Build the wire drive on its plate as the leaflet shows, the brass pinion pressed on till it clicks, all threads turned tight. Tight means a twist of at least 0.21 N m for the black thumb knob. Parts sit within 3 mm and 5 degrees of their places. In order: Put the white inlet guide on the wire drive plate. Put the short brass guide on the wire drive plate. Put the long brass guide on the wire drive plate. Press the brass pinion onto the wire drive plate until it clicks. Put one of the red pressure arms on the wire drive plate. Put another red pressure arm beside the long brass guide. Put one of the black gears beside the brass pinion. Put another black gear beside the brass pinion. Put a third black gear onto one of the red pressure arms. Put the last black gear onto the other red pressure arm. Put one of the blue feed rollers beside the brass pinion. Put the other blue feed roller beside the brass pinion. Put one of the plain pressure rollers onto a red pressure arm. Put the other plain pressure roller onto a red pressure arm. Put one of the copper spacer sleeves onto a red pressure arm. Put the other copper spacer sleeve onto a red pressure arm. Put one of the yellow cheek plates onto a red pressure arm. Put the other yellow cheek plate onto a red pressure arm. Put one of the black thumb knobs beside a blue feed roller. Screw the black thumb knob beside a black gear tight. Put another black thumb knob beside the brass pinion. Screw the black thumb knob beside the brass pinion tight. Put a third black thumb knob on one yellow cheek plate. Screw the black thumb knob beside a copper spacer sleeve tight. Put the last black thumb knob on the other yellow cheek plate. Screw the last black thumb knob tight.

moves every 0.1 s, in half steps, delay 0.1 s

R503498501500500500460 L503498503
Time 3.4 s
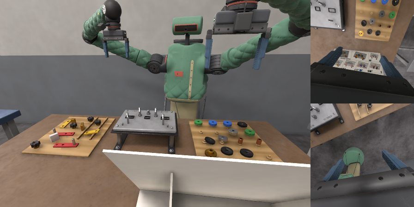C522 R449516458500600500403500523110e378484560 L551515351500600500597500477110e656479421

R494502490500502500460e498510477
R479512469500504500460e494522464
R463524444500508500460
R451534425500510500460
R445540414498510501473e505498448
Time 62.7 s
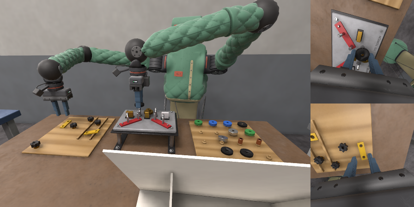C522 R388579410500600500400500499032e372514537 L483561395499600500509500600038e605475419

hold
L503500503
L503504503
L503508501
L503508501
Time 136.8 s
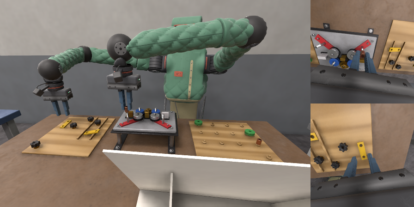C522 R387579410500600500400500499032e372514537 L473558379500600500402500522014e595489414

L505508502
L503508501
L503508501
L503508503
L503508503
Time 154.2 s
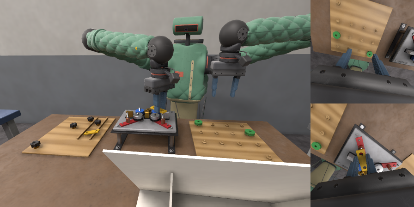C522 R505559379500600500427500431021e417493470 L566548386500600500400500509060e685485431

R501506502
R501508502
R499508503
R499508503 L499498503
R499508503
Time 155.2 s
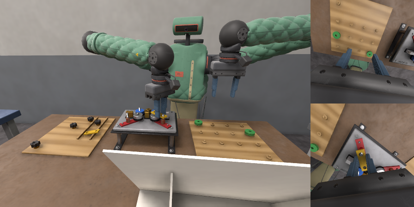C522 R505565378500600500427500431021e417496469 L566548386500600500400500509060e685485431

R499506503
hold
hold
R499498503500500500510
R499498503500500500507
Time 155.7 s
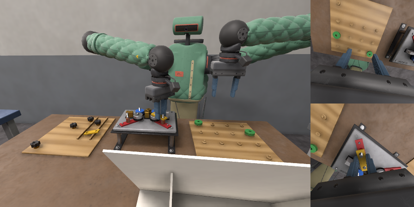C522 R505566378500600500427500431021e417496469 L566548386500600500400500509060e685485431

hold
hold
R497490503
R497466503
R489448504500498500504
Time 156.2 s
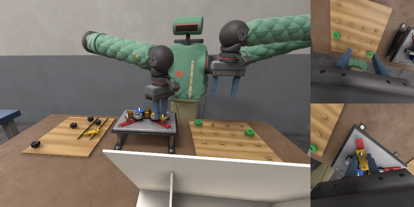C522 R505564378500600500427500431028e417495469 L566548386500600500400500509060e685485431

R462454508499490498500e486498514
R432466512500482494500e461510532
R403482515499478492500e442528544
R388496516498474490500e434540552
R384506518498474490500e437542553
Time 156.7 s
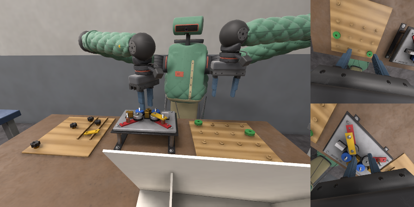C522 R486557381505600500440503420032e404498481 L566548386500600500400500509060e685485431

R384508518496474491500e441544553
R386510517497472493500e446544554
R389516518497472493500e453546549
R384520518494474491500e454548548
R386524517494474491500e459544548
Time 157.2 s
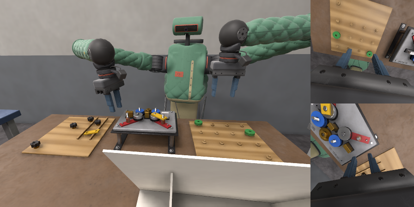C522 R455561385514599499462504407032e388508499 L566548386500600500400500509060e685485431

R389532518494472491500e466542544
R394538516494472491500e472544537
R407548515495476493500e477548528
R423554513495478493500e483542522
R452552508494482496500
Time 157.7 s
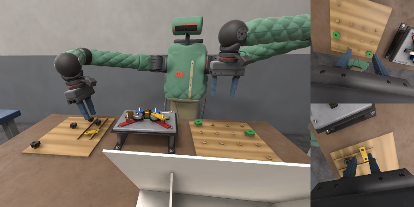C522 R428574389522597499486502401032e379519512 L566548387500600500400500509060e685485431

R480540504497488497500
R496520501
R501502502
R503494503498500501500
hold
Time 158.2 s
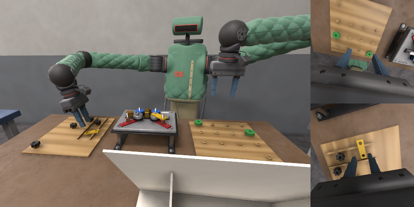C522 R424579390524597498491500400032e378522514 L566548386500600500400500509060e685486431

R501496502
hold
hold
R506496500 L503498501
hold
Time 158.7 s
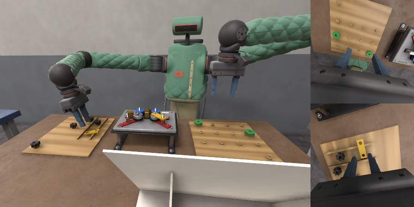C522 R424579390524597498491500400032e378522514 L566548386500600500400500509060e685485431

hold
R503496501
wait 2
R507512502502500499500
R513536499504500500500
R513548499e511514472
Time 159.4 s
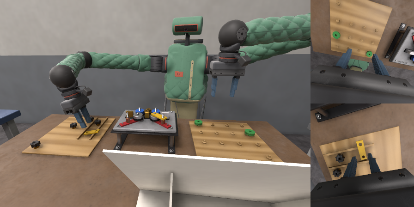C522 R426583389524597499491502400032e379524512 L566548387500600500400500509060e685486431

R513544501
R510528503
hold
hold
R503496501500500500468
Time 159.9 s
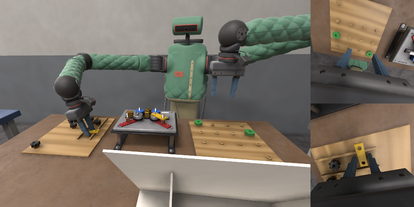C522 R427590389524597500491502400032e379525511 L566548386500600500400500509060e685485431

hold
hold
hold
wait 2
R503470503
R503442503500498500500
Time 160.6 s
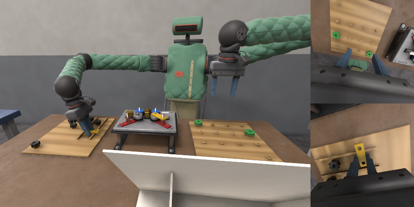C522 R427590389524597500491502400021e379525511 L566548386500600500400500509060e685485431

R507418502497490503500e510474483
R517408500496482506500e515468477
R545406493495472509500e524462463
R571416489494464511500e531464449
R592430488494460511500e538466438
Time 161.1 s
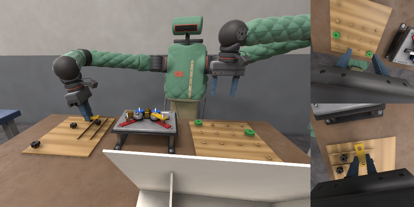C522 R434569388519598500508499400021e382515507 L566548387500600500400500509060e685486431

R606442484494458513500e545468429
R610458485494458513500e550472425
R614466485496460512500e557474420
R612478484497462514500e559478421
R606490486497464514500e560484423
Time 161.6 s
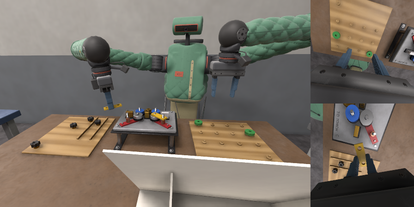C522 R462557383507600501544498410021e394506490 L566548386500600500400500509060e685485431

R578506491497472510500e546496441
R542516496498484505500
R515512500
R503502501500498500500
hold
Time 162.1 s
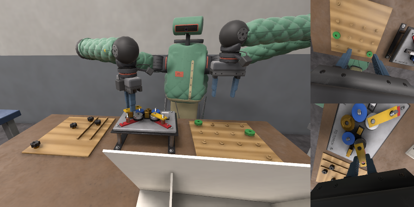C522 R476559381500600500560500420021e400505483 L566548386500600500400500509060e685485431

hold
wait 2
R499498503
R498498505
hold
hold
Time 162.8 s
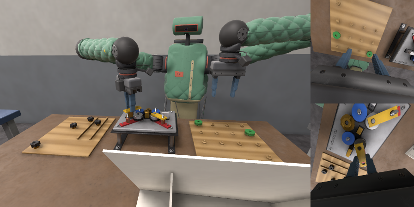C522 R476560381500600500560500420021e400506483 L566548386500600500400500509060e685485431

hold
R501498502
R501500502500502500500
R499504503
R499508503
R501508502
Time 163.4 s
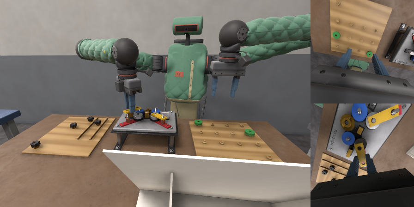C522 R476561381500600500559500419021e400506483 L566548386500600500400500509060e685485431

R501508502
R501508502
R499508503
R501508502
R501508502
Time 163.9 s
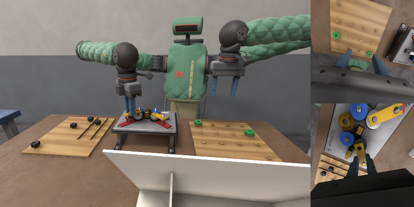C522 R476564381500600500559500419021e399508483 L566548386500600500400500509060e685485431

R501508504
R500508504
R499504503
R501500502
hold
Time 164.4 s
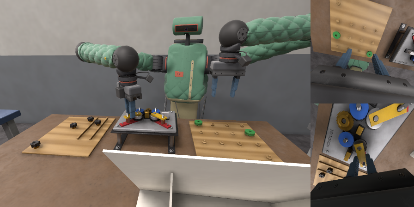C522 R476566381500600500559500419021e399509483 L566548386500600500400500509060e685485431

hold
R501498502500500500510
R501498502500500500507
hold
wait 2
R499480503e510490492
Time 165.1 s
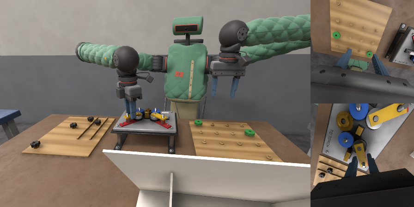C522 R476566381500600500559500419028e399509483 L566548386500600500400500509060e685485431

R499456503500500500511
R482446514
R454458531
R426476546500498500500
R409496558e450516565
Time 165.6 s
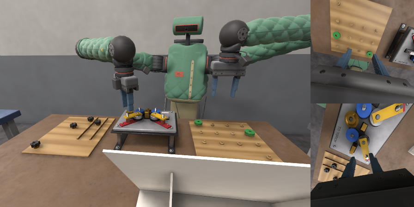C522 R471558384500600500559500419039e397505487 L566548386500600500400500509060e685485431

R401512560500496500500e449520572
R399520561e448530576
R403530560500496500500e453538572
R409538557e459538570
R415552553500498500500e467534563
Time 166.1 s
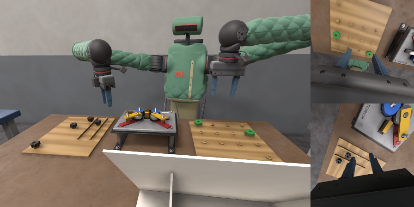C522 R445562399500600500562500421039e382511510 L566548387500600500400500509060e685485431

R428564546501496502500
R452562532
R476552516500498500500
R494530507
R501508504
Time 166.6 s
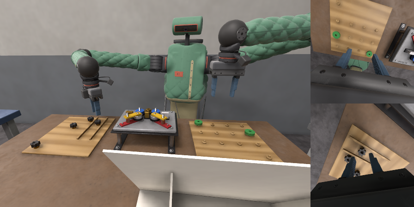C522 R429578409500600500564500423039e375520524 L566548387500600500400500509060e685486431

R503498503
hold
hold
hold
hold
R504496500
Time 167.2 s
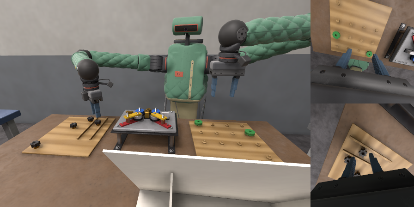C522 R428579410500600500564500423039e374521525 L566548386500600500400500509060e685485431

hold
R504496500
hold
hold
R500518500
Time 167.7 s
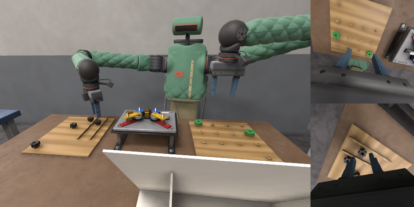C522 R429579409500600500564500423039e375521524 L566548386500600500400500509060e685486431

R499540498
R500546500e504512483
R503536501500500500500
R503518503
hold
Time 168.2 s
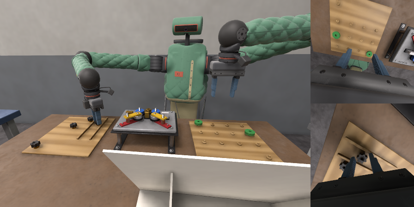C522 R429589409500600500564500423039e374523524 L566548386500600500400500509060e685486431

R503496501
R503496501500500500461
hold
hold
hold
hold
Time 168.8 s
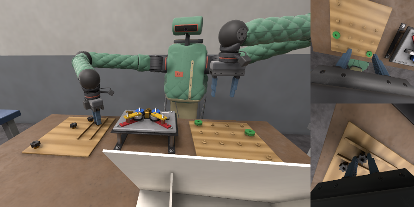C522 R429589409501600500564500423027e374523523 L566548386500600500400500509060e685486431

R503496501
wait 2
R503470501
R503444501
R505422502500494500500
R513416499500486500500e510470483
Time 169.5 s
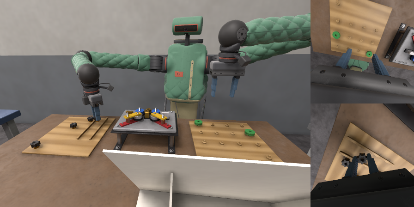C522 R429582409501600500564500424027e375522524 L566548386500600500400500509060e685486431

R540414493500474500500
R570420487501464502500
R592436483501460502500
R604446481500458500500e537470425
R614458479500456500500e543470419
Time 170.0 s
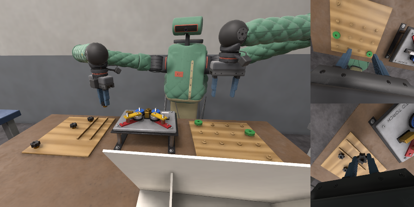C522 R445562406500600500584500445027e379514516 L566548386500600500400500509060e685486431

R616464478500456500500e548474414
R618472477499456498500e550486414
R616478478499456498500e551488417
R616484478500456500500e559488414
R616486478500458500500e564490412
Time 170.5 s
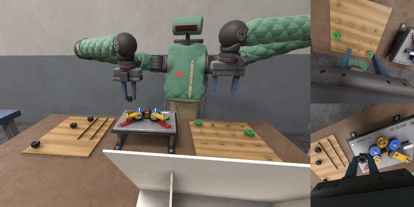C522 R476555399500600500599500484027e391506496 L566548386500600500400500509060e685485431

R610494480500460500500e562500417
R597500483497464499500e558504428
R567514489497474499500e543510446
R535524495499486498500
R509518501
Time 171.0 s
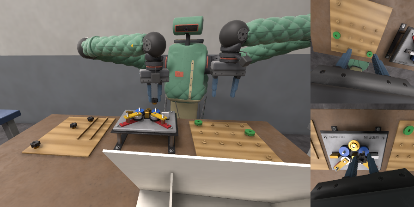C522 R500557394500600500599500516027e405505477 L566548386500600500400500509060e685485431

R500506504500498500500
hold
hold
hold
hold
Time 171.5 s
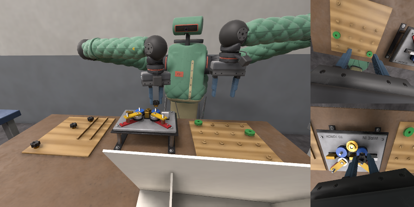C522 R501558394500600500598500517027e405506477 L566548386500600500400500509060e685485431

R498498501
R496498501
R497498503
hold
hold
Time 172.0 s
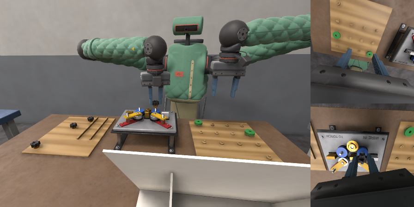C522 R500558394500600500599500517027e405506477 L566548386500600500400500509060e685485431

hold
R499498503497494499500
R501498502497480499500
R500498500497472499500
R500500500497468499500
R499504503497468499500e503512492
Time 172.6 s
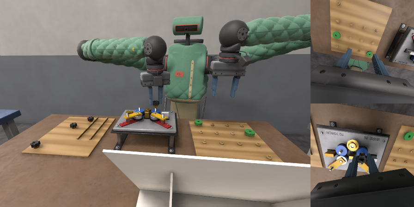C522 R500559394501600499595500532027e404508477 L566548386500600500400500509060e685485431

R501508504500470500500
R501508504500472500500
R501508502500476500500
R499508503500478500500
R499506503500484500500
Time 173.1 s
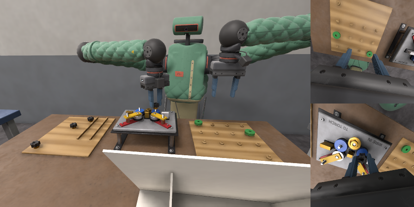C522 R500561394501600499583500556027e404510477 L566548386500600500400500509060e685485431

R499502503500492500500
hold
hold
R499498503500546500500e507494495
R499498503502592499500
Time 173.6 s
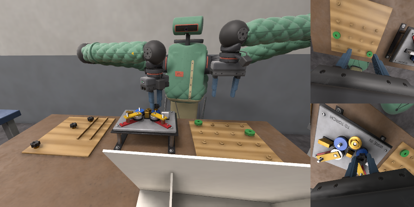C522 R500562394501600499582500557027e404510477 L566548386500600500400500509060e685485431

R499498503501612497500e507486497
R497498503501614497500
R497498503501612497500e509488494
R497498503501612497500
R497498503500610496500e507486497
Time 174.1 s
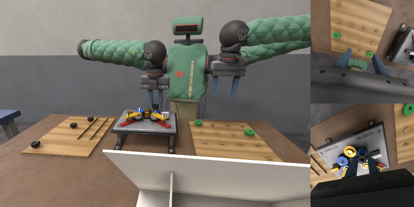C522 R500562394500600498595499469027e404505478 L566548386500600500400500509060e685485431

R497498503500612496500
R497498503501612497500e506484500
R497498503501612497500
R497498503501612497500e506484500
R497498503501614497500
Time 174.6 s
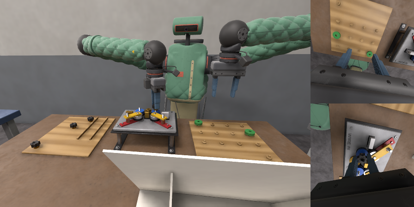C522 R500562394501600499511498401027e406498479 L566548386500600500400500509060e685485431

R497498503501614497500e510480498
R497498503501614497500
R498498505501610497500e512480497
R498498505501614497500
R498498505503614497500e516476496
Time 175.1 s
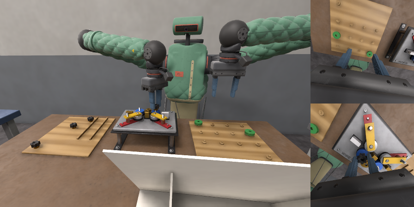C522 R500562394501600498419499441027e408491481 L566548386500600500400500509060e685485431

R498498505503610497500
R498498505503612497500e517476495
R498496505503614497500
R498496505503612497500e518476497
R500496504501612497500
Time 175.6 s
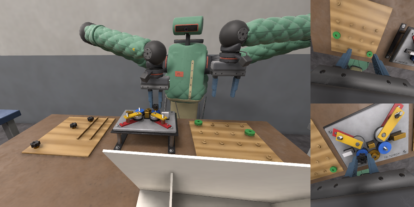C522 R500562394500600498409501541027e412482482 L566548386500600500400500509060e685485431

R500496504501612497500e520474496
R500496504500614496500e523470498
R500496504500610496500
R499496503501614497500e526468496
R499496503501614497500
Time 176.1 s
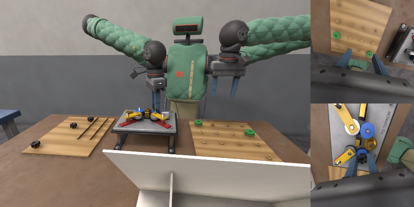C522 R500562394501600499489501599027e417472484 L566548386500600500400500509060e685485431

R499496503499580498500
R499496503500534500500
hold
hold
R499496503500500500511
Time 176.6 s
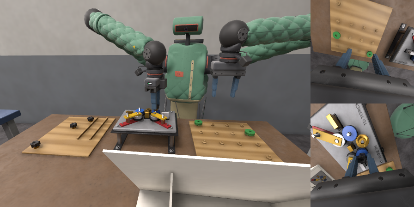C522 R500563394501600498535501594027e419468485 L566548386500600500400500509060e685485431

hold
hold
hold
R499498503500496500500e506506489
R499500503500460500500e497522486
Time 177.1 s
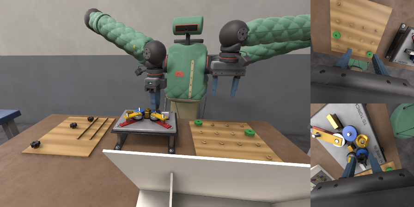C522 R500562394501600499534501594038e419468485 L566548386500600500400500509060e685485431

R499500503498414501500
R497502503498392501500e477552481
R497500503498386501500
R499496503499384503500e484548481
R499498503499388503500
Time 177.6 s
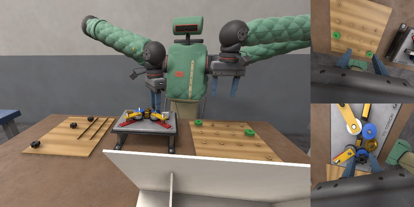C522 R500563394501600499442502582038e413479483 L566548386500600500400500509060e685485431

R501496502498392501500e489542483
R500498504499390503500
R499498503499388503500e493540481
R499498503499390503500
R501496502498390501500e494538485
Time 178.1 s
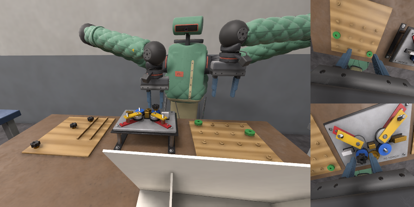C522 R500563394501600498400501492038e409488481 L566548386500600500400500509060e685485431

R499498503498392501500
R499498503499390503500e496536484
R499498503499390503500
R501498502499388503500e500532483
R499498503499390503500
